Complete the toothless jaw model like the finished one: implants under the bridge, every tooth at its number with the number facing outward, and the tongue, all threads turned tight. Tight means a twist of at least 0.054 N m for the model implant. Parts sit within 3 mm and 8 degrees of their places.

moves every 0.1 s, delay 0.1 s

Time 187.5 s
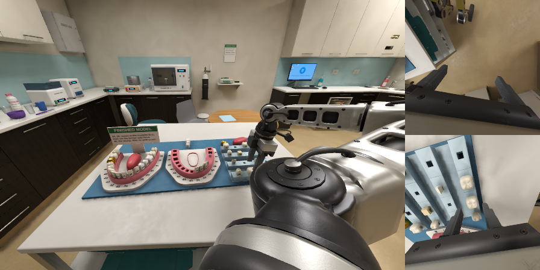C528 R549595353486599499511500401046e597528295 L390520205500600500448500415110e430487149 E442528

R500508500
R499515500
R500521500e500506504
R500518500e500506504
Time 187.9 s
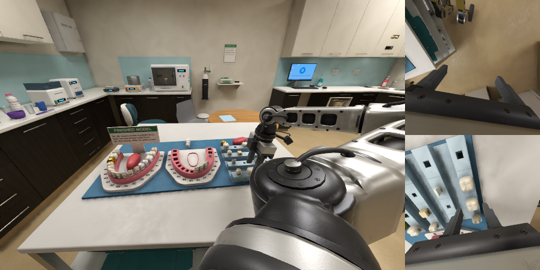C528 R549599353486599499511500401046e597528296 L390520205500600500448500415110e430487149 E442528

R500510500e500503502
R500504500
hold
hold
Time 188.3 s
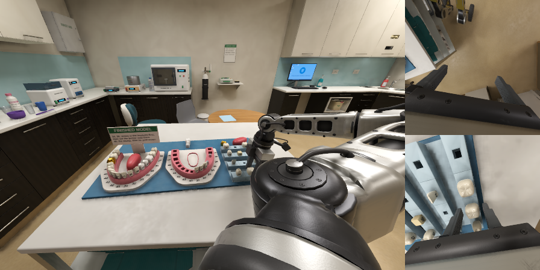C528 R549605353486599499511500401046e597530297 L390520205500600500448500415110e430487149 E442528

R500500500500500500460
R500500500500500500460
R500500500500500500471
hold
